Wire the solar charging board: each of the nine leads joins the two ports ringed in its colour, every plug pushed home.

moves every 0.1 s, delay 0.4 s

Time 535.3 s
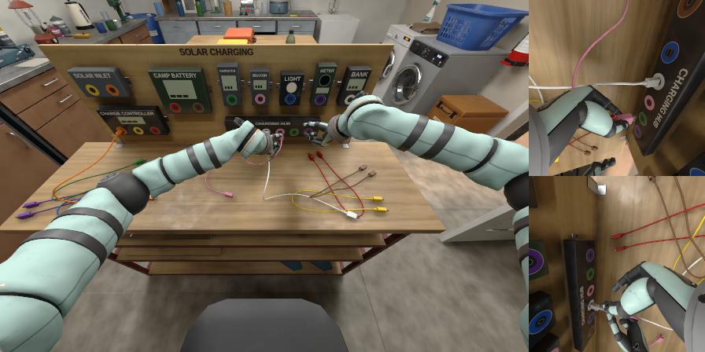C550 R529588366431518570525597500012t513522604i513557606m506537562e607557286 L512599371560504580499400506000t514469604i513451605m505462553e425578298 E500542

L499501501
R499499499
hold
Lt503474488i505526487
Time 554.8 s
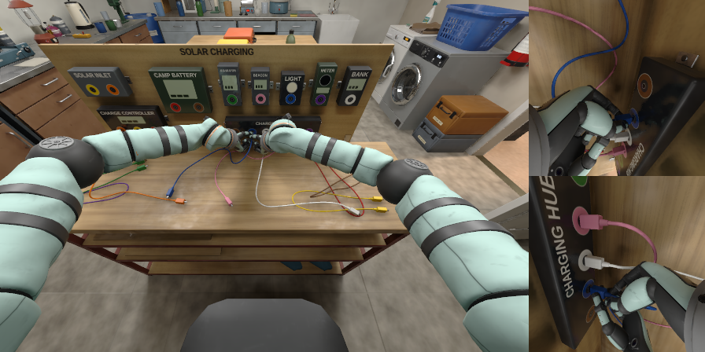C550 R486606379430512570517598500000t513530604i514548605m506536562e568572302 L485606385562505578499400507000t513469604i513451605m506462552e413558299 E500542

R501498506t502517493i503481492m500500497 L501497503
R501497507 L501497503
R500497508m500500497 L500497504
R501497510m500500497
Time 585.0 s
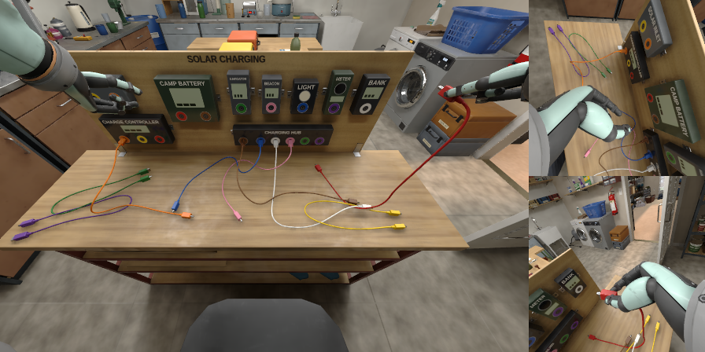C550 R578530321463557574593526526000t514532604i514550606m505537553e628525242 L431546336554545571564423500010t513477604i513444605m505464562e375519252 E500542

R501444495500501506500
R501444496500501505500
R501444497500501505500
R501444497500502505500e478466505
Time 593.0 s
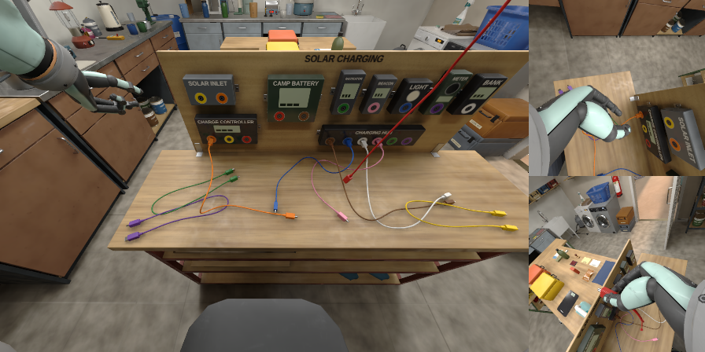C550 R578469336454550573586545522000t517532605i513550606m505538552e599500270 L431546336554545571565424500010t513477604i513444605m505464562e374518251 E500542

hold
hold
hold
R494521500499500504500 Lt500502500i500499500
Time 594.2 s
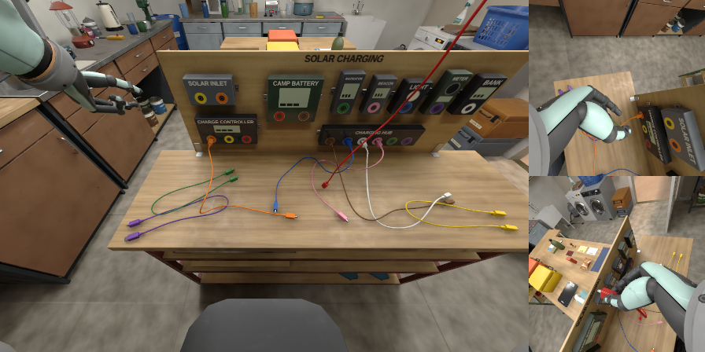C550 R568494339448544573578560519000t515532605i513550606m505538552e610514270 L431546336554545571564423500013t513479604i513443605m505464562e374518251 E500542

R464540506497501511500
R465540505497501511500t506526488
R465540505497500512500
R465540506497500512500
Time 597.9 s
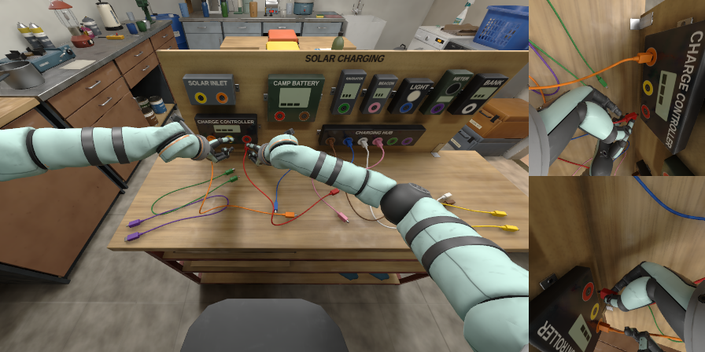C550 R483605365432503574500600496000t516532605i513550606m505538552e574584296 L471594357570513571518402500013t513479604i513443605m505464562e390545285 E500542

hold
R499500504506498500500 L504501504
R498501508511496500500t504527487 L506504509
R500501508508497500500 L507506510
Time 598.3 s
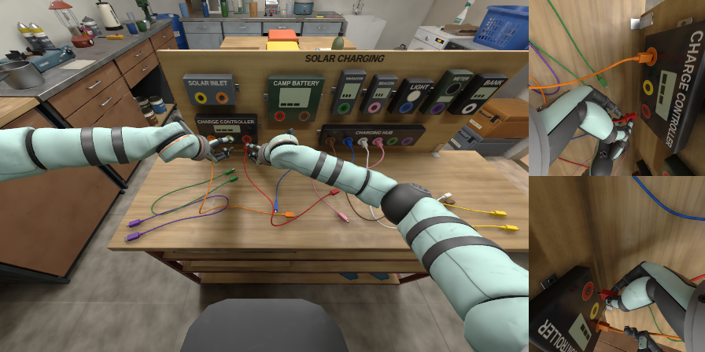C550 R483604365432503574500600496000t513531605i513549606m505538552e574584296 L471594357570513571518402500013t513479604i513443605m505464562e390545285 E500542

R501499506 L506506510
R501498504 L505508507
R500498504 L503511504e508507506
R500498504t507527487 L502512501e505508504
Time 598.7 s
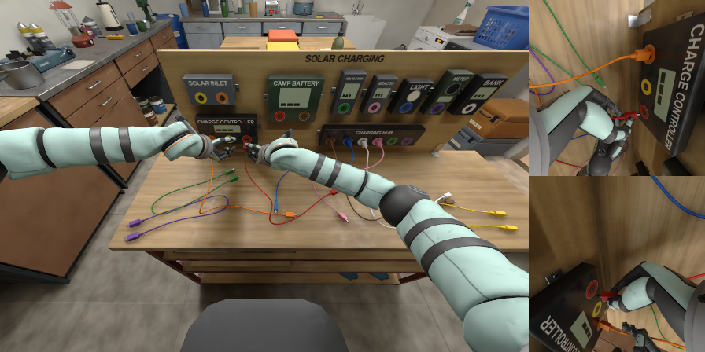C550 R483605367430496571500600506000t510532605i513549606m505538552e573585295 L473596360570513571518402500013t513479604i513443605m505464562e391546286 E500542

R501498504 L501512499e504509503
R501498503 L501508499e501507501
Le503503502
hold
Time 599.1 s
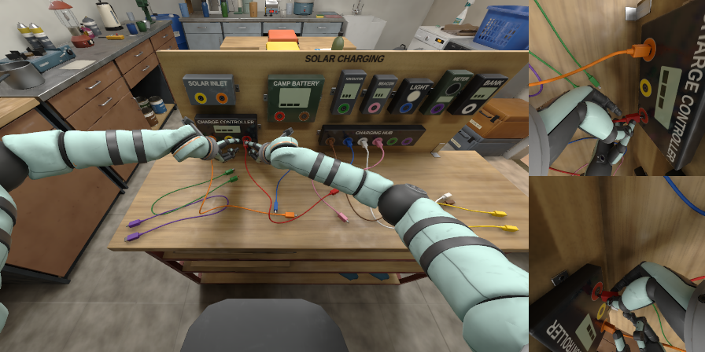C550 R483605370430495571500600507000t510532605i513549606m505538552e572584296 L475601363570513571518402500013t513479604i513443605m505464562e395550289 E500542

R500499501500500500500 L500499499
R500499500t510526487
hold
hold
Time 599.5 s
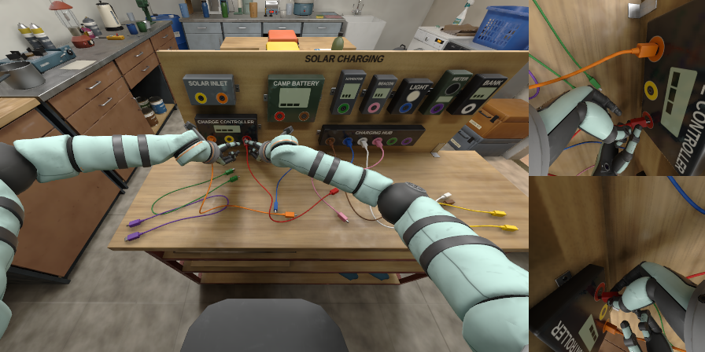C550 R483605371429495571500600507000t509532604i513549606m505538552e572584297 L475604363570513571518402500013t513479604i513443605m505464562e395551290 E500542

R501499495
R501499491
R500499489
R500498490
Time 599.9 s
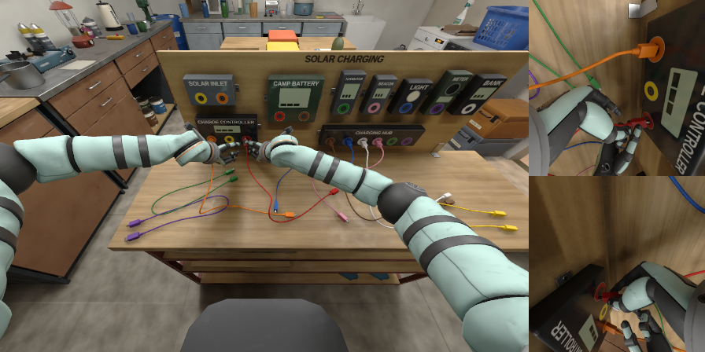C550 R483605371429495571500600507000t509532604i513550606m505538552e572584296 L475604363570513571518402500013t513479604i513443605m505464562e395551290 E500542

R500498493
R501498495
hold
R501499499
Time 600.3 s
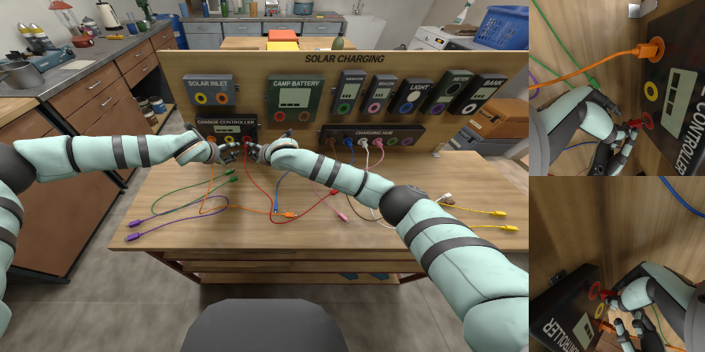C550 R482605368429495571500600507000t514532604i513550606m505538552e573585295 L475604363570513571518402500013t513479604i513443605m505464562e395551289 E500542

hold
Rt500526488
hold
hold
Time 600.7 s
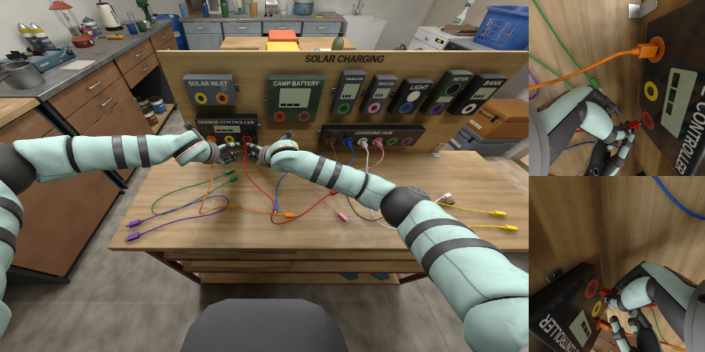C550 R483605367429495571500600507000t517532604i513550606m505538552e574585295 L475604363570513571518402500013t513479604i513443605m505464562e395551289 E500542

R500499500503501500500
R499500501505502500500
R500500502
R500498504
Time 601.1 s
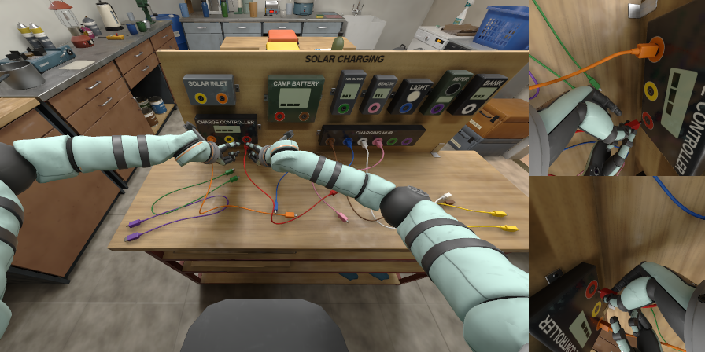C550 R483605367429495571500600507000t517532605i513549606m505538552e574585295 L475604363570513571518402500013t513479604i513443605m505464562e395551289 E500542

R500498504t499526487e496501501
R500498504
R501498505
R501497505
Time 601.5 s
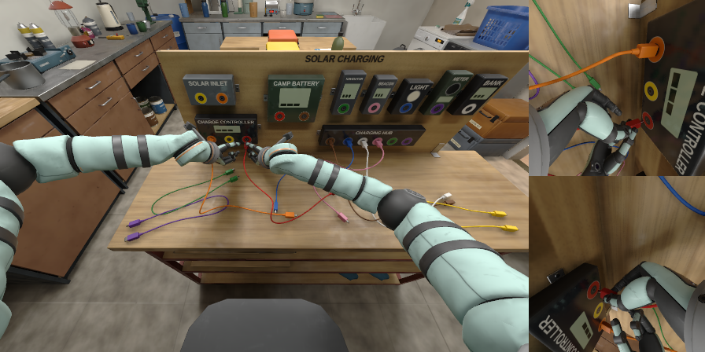C550 R482605368431492572500599511000t517532605i513549606m505538552e573587294 L475604363570513571518402500013t513479604i513443605m505464562e395551289 E500542

R501498503
R501498502
hold
hold
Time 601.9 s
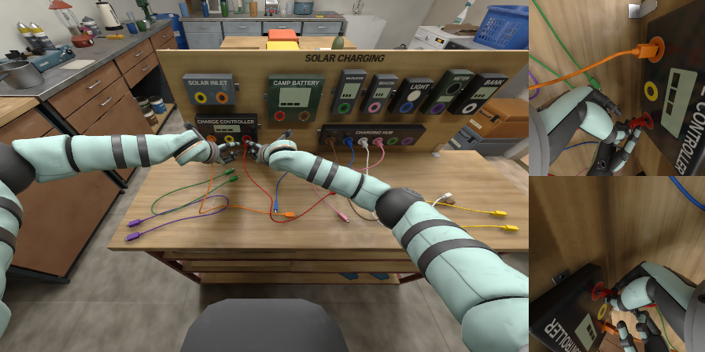C550 R482605370431492572500599511000t516532605i513550606m505538552e572587295 L475603363570513571518402500013t513479604i513443605m505464562e395551289 E500542

hold
hold
Rt500526488 L500499500
hold
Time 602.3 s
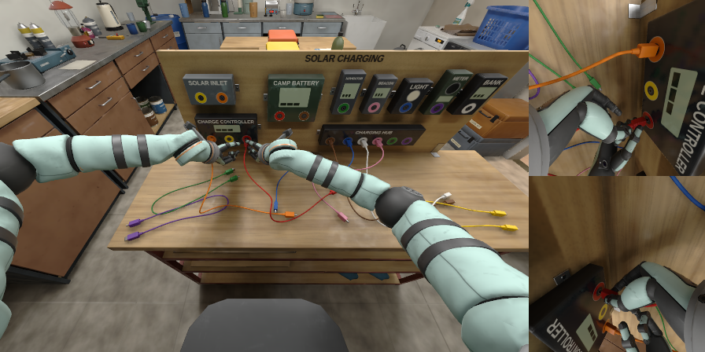C550 R482605371430492571500599511000t515532605i513550606m505538552e571586295 L475603363570513571518402500013t513479604i513443605m505464562e395551290 E500542

hold
hold
hold
hold
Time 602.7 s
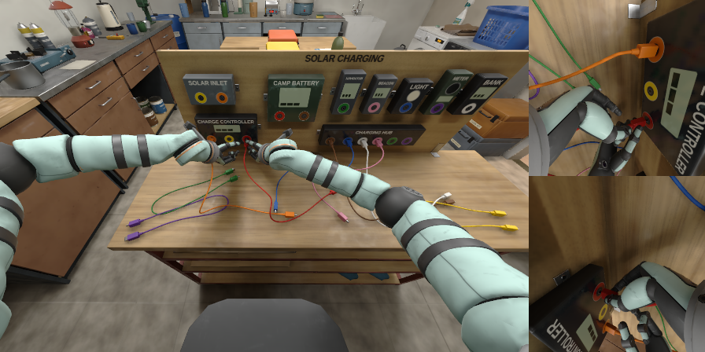C550 R482605371431492572500599511000t514532605i513550606m505538552e571586295 L474604363570513571518402500013t513479604i513443605m505464562e395551290 E500542

L507500502t500499500i500502500
L514502505t500496500i500505500
L516502505
L515501505i500505500
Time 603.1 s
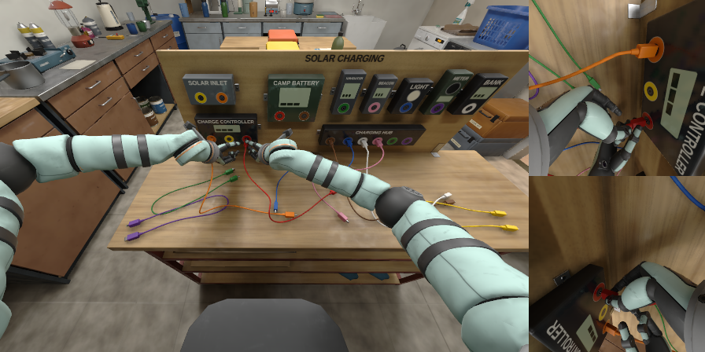C550 R482605371431492572500599511000t513532605i513550606m505538552e571586295 L474604363570513571518402500013t513479604i513443605m505464562e395551290 E500542

L509500503t500497500i501506500
L503499500t500497500
Li501506500
Lt500497500i500501499
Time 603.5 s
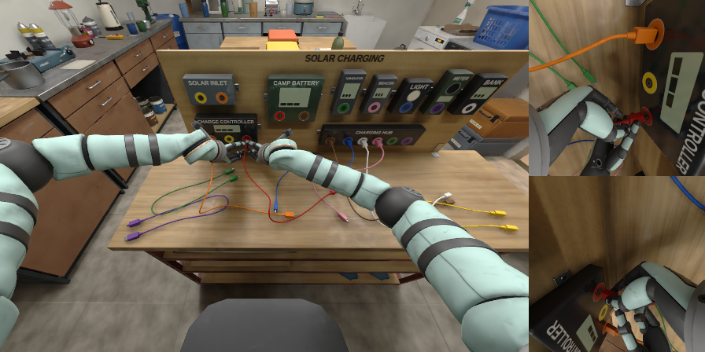C550 R482605371431492572500599511000t513532605i513550606m505538552e571586295 L480605366570513571518402500007t513475604i513448605m505464562e400553293 E500542

Lt500496500i500500499
Lt499496500
R499497501 L501498501
R499497502 L501498503t499495500i499500500
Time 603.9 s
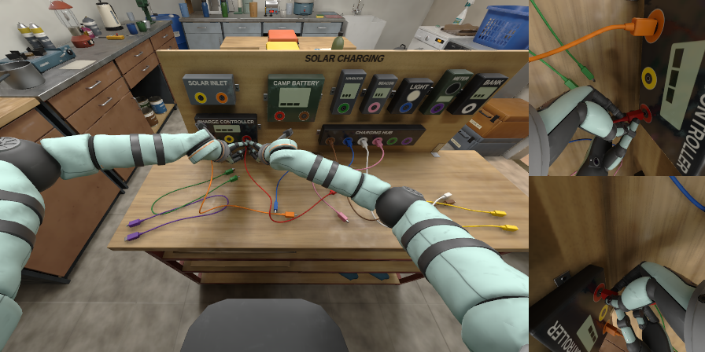C550 R483605371431492572500599511000t513532605i513550606m505538552e572586295 L481605366570513571518402500003t513473604i514452606m505464562e401554293 E500542

R499497503 L501497505
L501497506t500495500
R499497503 L501498507t501495500
L501499508i500501500
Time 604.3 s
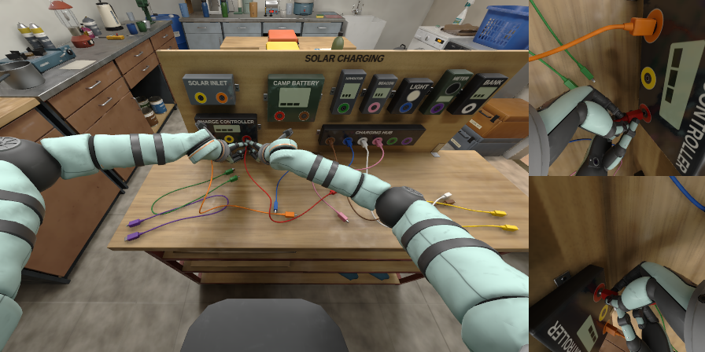C550 R483605371431492572500599511000t514532605i513550606m505538552e571586295 L481605367570513571518402500001t513471604i514450605m505463562e401554294 E500542

R498497503 L501499509t503495498i501506498e507497504
R498497503 L501499510t504492497i502509497m500500498e507497504
Rt497526487 L502499508500499500500i502511497m500500497e506499503
R499497503 L503499506t506490497
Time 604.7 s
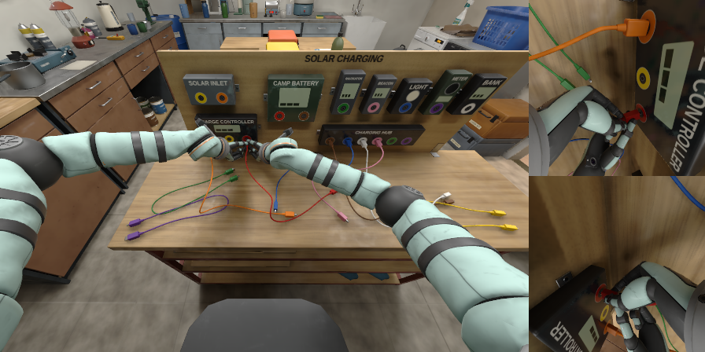C550 R483605372431492572500599511000t516532605i513550606m505538552e571586296 L481604369570513570518402500000t510468605i513449606m505463562e401553295 E500542

Lt505490497i501512497m500500497
Lt505489497i502513496m500500497
Rt496525487i506472485 Lt505488496i502514495
Lt506486495i503515494m500500497
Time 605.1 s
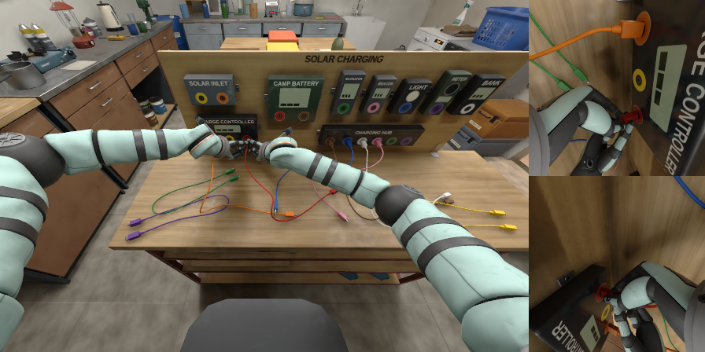C550 R483605373431492572500599511000t517532605i513550606m505538552e571585297 L481604371570512571517402500000t508467604i513449606m505463560e403553295 E500542

R499498501t496519491i504478490
R499498500t498507498i501492498 L503499499t505492497i502510496m501500500
R499498499t500499500i500501500 L503500494t505503500i500501499m500501503
Rt500499500 L503500494t503511500i499494499m500502504
R501497498t500499500i500502500 L500498496t502512500i499492500m500502504
R510497492t500498500i500502500 L491494496t500512500i499491500m500500503
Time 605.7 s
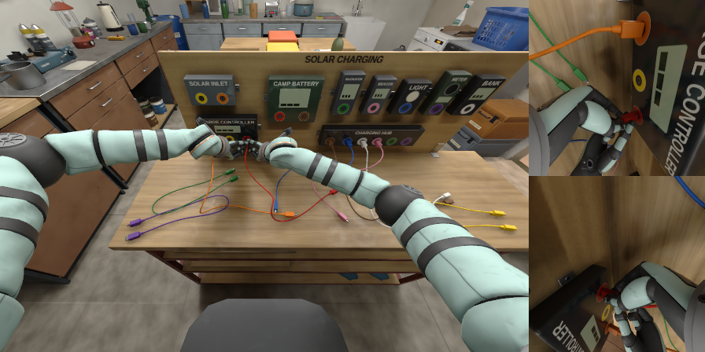C550 R483605373431492572500599511000t516532604i513550606m505538552e571585297 L481604371569513571517402500000t508467604i514450606m505463556e403553295 E500542

R519496484t499493499i500504499m500500501 L482489492t500510500i499496500
R526491472t498492500i500505499m500499505 L476484479t500503500i500499500
R530486464t497494500i500503500m500499504 L474481467501501501500t500499500m500499501
R534479465500500497500i499500500m500499506e539494486 L476483467502503506500
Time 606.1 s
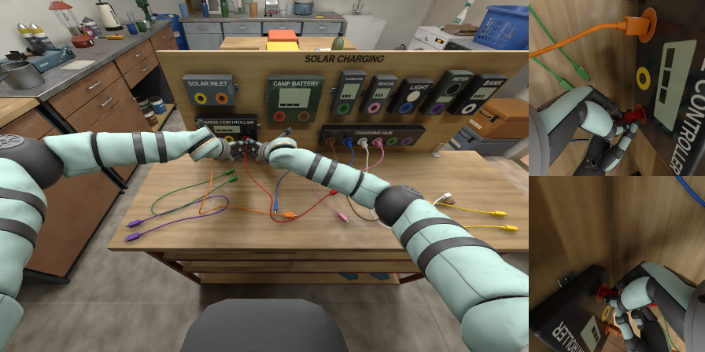C550 R482605372431492572500599511003t517530605i513553606m505538552e571585295 L481605368569513571517402500005t513473604i513447605m505465560e402553294 E500542

R537473471499500493500t498499500i500498500m500501503e538482490 L480487473503506513500
R540469479498500490500m500501503e536469494 L485492482504509520500
R542466485498500489500m500500502 L489496490505510525500
R542465487498500488500m500500502 L491501493506511528500e510478505
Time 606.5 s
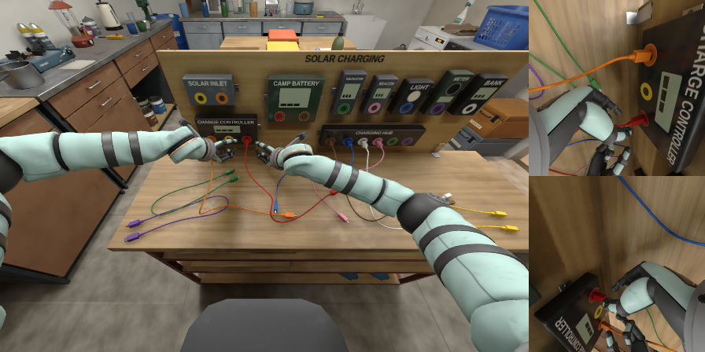C550 R495601360431493572501599511012t515523605i513558606m505537556e589586289 L470598358570513571519402499014t513480604i513442605m505464562e389546284 E500542

R542464487497500488500 L493504493506512528500e514479508
R542463486497500488500m500500502 L494505494506511528500e516484510
R541463486498500488500 L496508494506511528500
R541464486498500487500 L497509495506511527500
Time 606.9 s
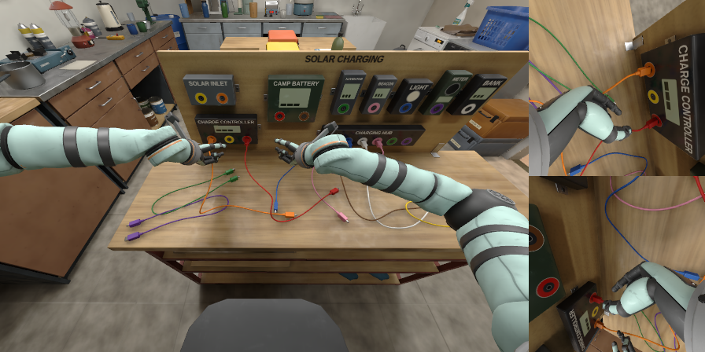C550 R510590352431503572513599509011t513523605i513556605m505538559e601575287 L464596352572528564543410490013t513479604i513443605m505464562e388539282 E500542

R542465487497500487500m500499501 L497510496506511527500
R542464488498500488500 L497509497506510525500
R541463487498500488500 L498508496506509523500
R541463486498501488500 L498507496505508520500
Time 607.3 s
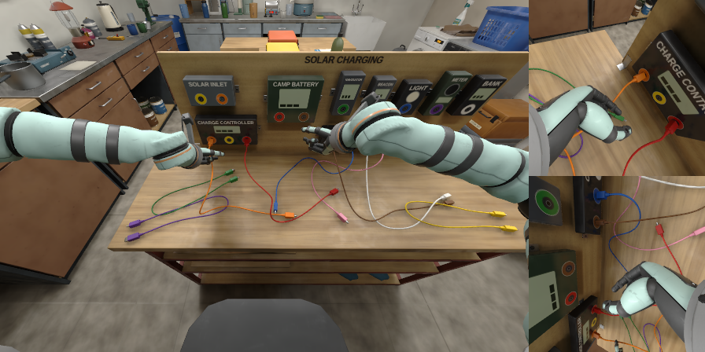C550 R528576347433517572531595506011t513523605i513556605m505537562e613556281 L461601349565552555573438472013t513479604i513443605m505464562e393532286 E500542

R541463486498501488500 L498507496504507519500
R539465487497500488500 L498506496504507518500e531485510
R535468489497500489500 L499504497504507516500e541476509
R522480493499500493500 L499502498502504510500e533484506
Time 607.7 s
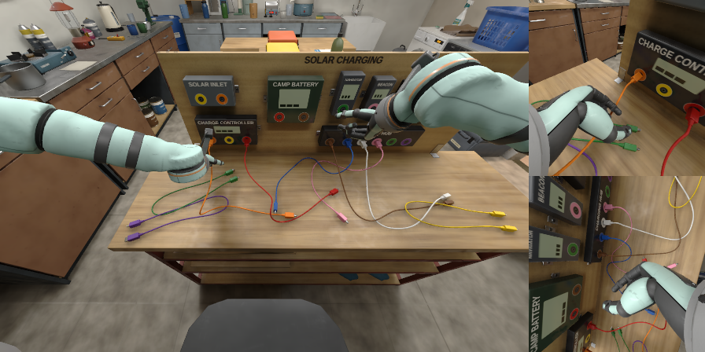C550 R549560341438533571550587503011t513523605i513556605m505536562e622538266 L459606348548571551585475454013t513479604i513443605m505464562e404528292 E500542

R507492497 L499500499
hold
hold
hold
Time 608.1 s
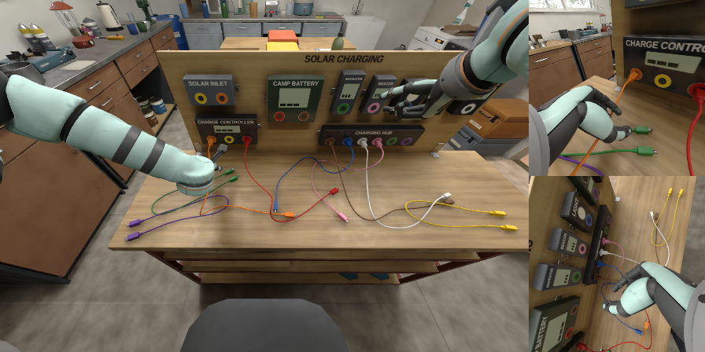C550 R564547337444544570562578500011t513523605i513556605m505536562e624531259 L458609347536578551583498445013t513479604i513443605m505464562e415522295 E500542

hold
R500498498
hold
hold
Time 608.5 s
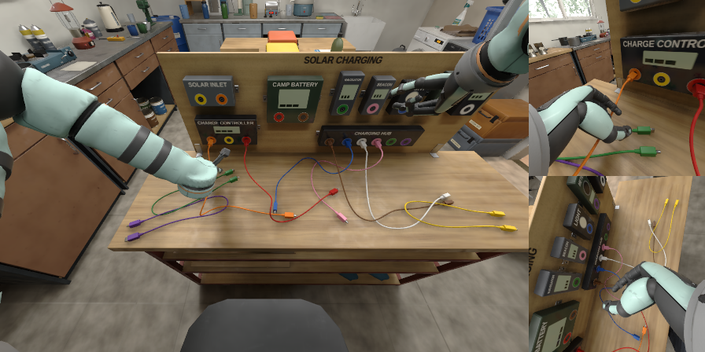C550 R566546336445545570564577500011t513523605i513556605m505536562e624531258 L458610347534579551583500444013t513479604i513443605m505464562e418521296 E500542

L498499498
hold
hold
hold
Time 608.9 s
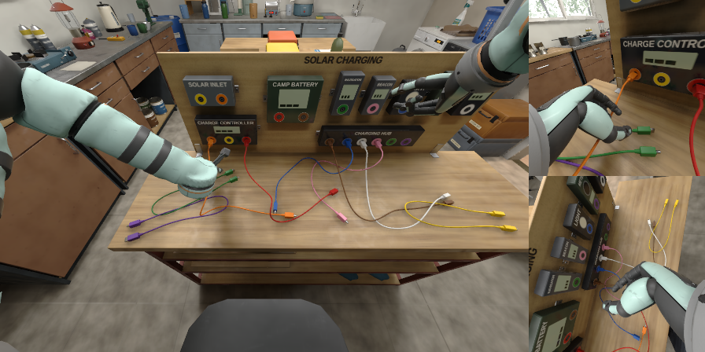C550 R566546336445545570564577500011t513523605i513556605m505536562e624531257 L458610347534579551583500444013t513479604i513443605m505464562e418521296 E500542

L507513509500499500500
L513527518
L513529518e521527514
L509525513e516523510
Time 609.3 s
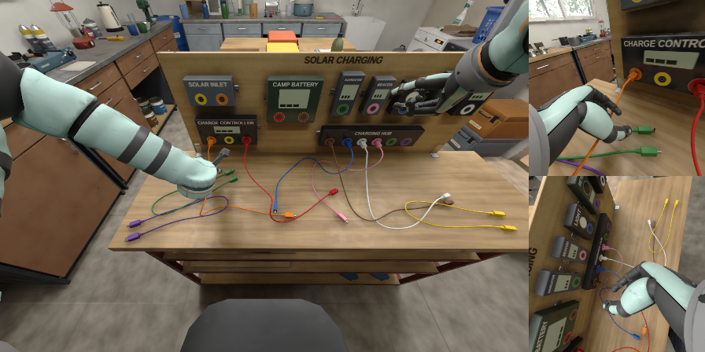C550 R566546336445545570564577500011t513523605i513556605m505536562e625531257 L458610347534579551583500444013t513479604i513443605m505464562e418521296 E500542

L506519508501499500500
L503513503
L500508500
hold
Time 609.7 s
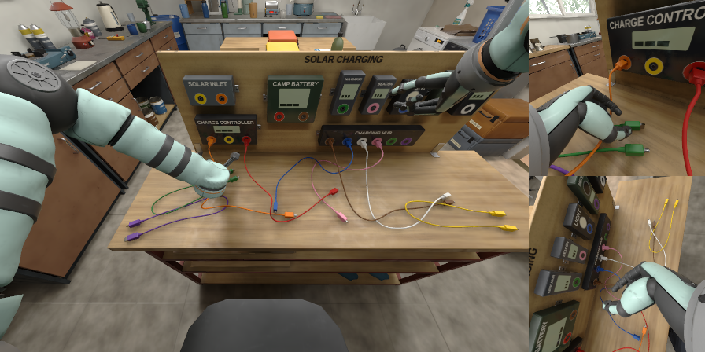C550 R566546336445545570564577500011t513523605i513556605m505536562e624530257 L463622354534579551583500445013t513479604i513443605m505464562e425531301 E500542

hold
hold
Lt499499500
Lt499499501
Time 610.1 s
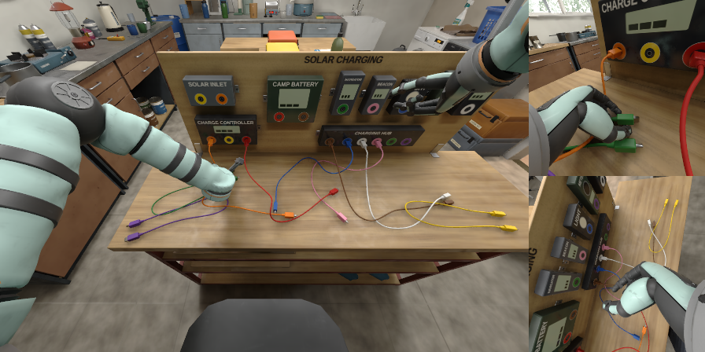C550 R566546336445545571564577501011t513523605i513556605m505536562e624530257 L464626355533579552584500446013t513479604i513443605m505464562e427535303 E500542

R498498499
Lt498500501
R498499499 Lm499499501
hold
hold
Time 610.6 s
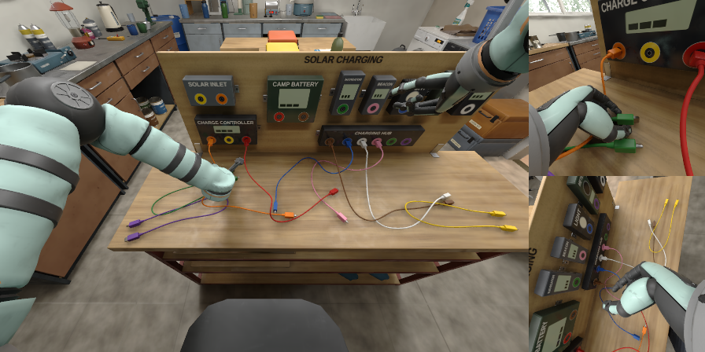C550 R566546336445545570564577500011t513523605i513556605m505536562e624530258 L464626355533579552584500446012t513478605i513443605m505464562e427535302 E500542

hold
Lt499495499m501500500
Lt500493499i500504500
hold
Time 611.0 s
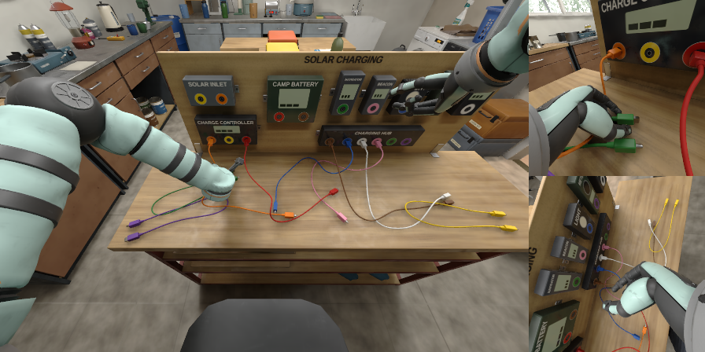C550 R566546336445545570564577500011t513523605i513556605m505536562e624531258 L464626355533579552584500446013t513478605i513443605m505463563e427535302 E500542

Lt500495500
Lt500496500i500504500
Lt500496500i500504500
Lt501493498i501507498m500501499
Lt501484494i502515495m500500497
L499498499t502479491i503520492
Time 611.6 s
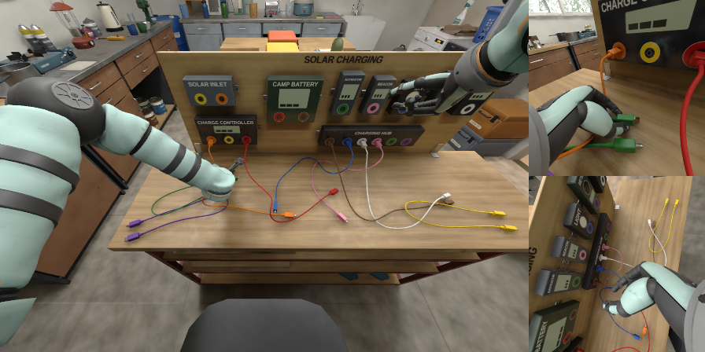C550 R566546336445545570564577500011t513523605i513556605m505536562e624531258 L464626355533579552584500446005t513472604i513446605m506463563e427535302 E500542

L496490494499500500500m500500497
L491480487497500501500i504519492m500500497
L487472481490500506500t502480492i504520492
L486465479483500512500t502478490i503522490m500500497
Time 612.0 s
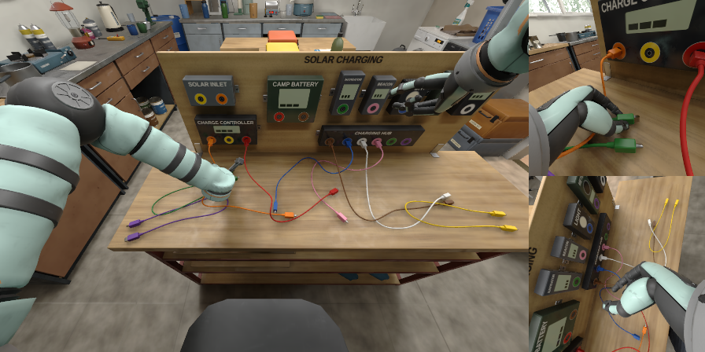C550 R566546336445545570564577500011t513523605i513556605m505536562e624531258 L464626355533579552584500446000t513469604i513448605m506463561e427535302 E500542

L489457484478500515500t504476489i498523489
L493450490476500515500t505476488i500524488m500500497
L495447491482500510500
L493447490491500505500m500500498
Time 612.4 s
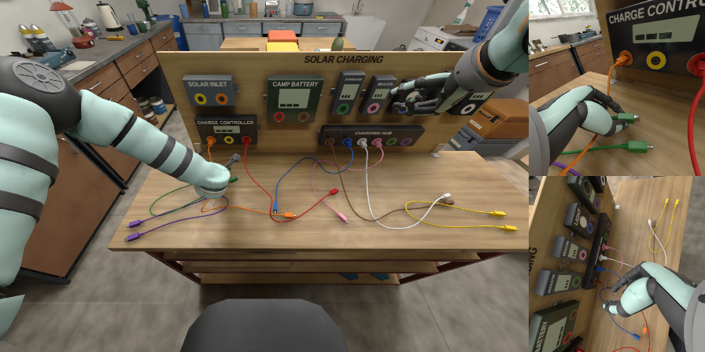C550 R566546336445545570564577500011t513523605i513556605m505536562e625530257 L459617349528586543584500446000t511468604i519450605m506463558e424522298 E500542

L489449488500500500500m500500498e478474474
L486449487506500496500e467479470
L484449487508500494500e465482467
L485449487509501494500e463489468
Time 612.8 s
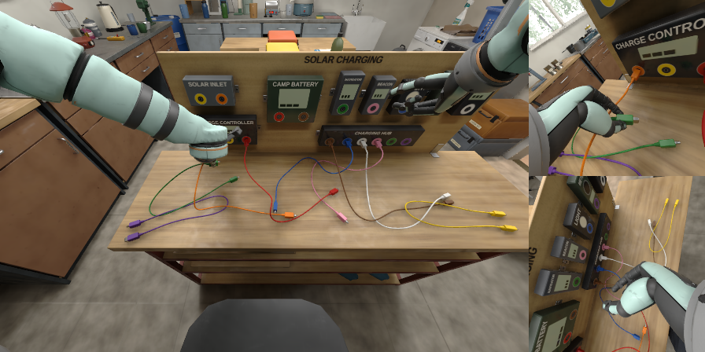C550 R566546336445545570564577500011t513523605i513556605m505536562e624531258 L455597344512598518584500445000t509467604i515449605m506463555e423504288 E500542

L487449488509500494500e464495469
L488450489509500494500e466500470
L490449490509500494500e470502472
L492448492509500494500e475505476
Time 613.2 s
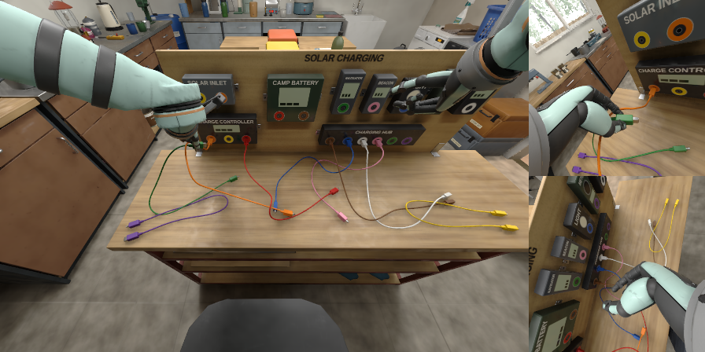C550 R565545336445545570564577501011t513523605i513556605m505536562e624530257 L451577339517596524584500445000t509467604i514449605m506463554e412497277 E500542

L496448493509500494500e482504480
L499448494509500494500
L501447496509500494500e492500488
L502448497509501494500e495500492
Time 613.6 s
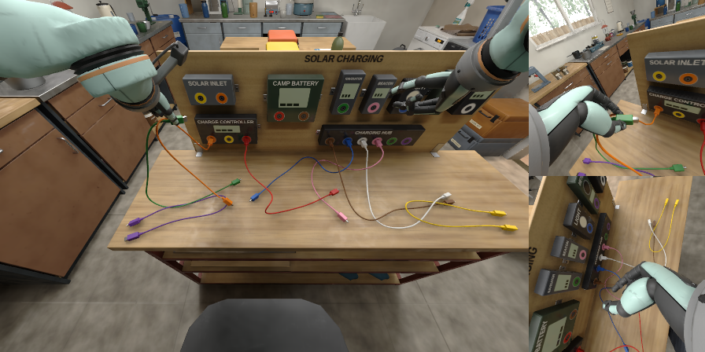C550 R566546336445545570564577501011t513523605i513556605m505536562e625531258 L446552335526588539583500445000t509467604i514449605m506463553e394497261 E500542

L502449497509501494500e497500494
L502449496509500494500e499500496
L502448497509500494500e500500499
L502448497509500494500e502498500
